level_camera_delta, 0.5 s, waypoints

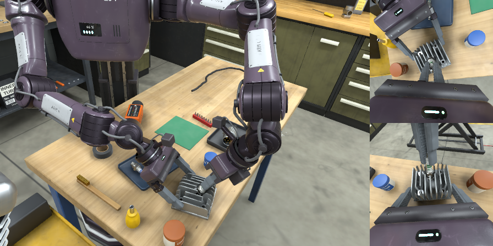R 38 555 448, 71 67 -22, -31 0 -95, 99. L 96 510 429, -40 91 13, 73 23 64, 11. Base. Camera 588, 4 60 80, 100 -7 0

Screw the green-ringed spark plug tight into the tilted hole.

R500500500500500500490 L500500500454602514489 B500500500
